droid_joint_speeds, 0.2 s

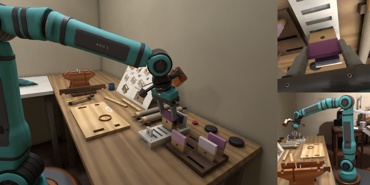R joints 14 -2 110 10 58 -34, 665 -116 100, 28 8 -96, -27 96 0, 61. Camera 371 -659 386, 28 91 -31, 96 -29 2

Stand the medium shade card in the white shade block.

[0.00, 0.00, 0.01, 0.00, -0.01, 0.00, 0.52]
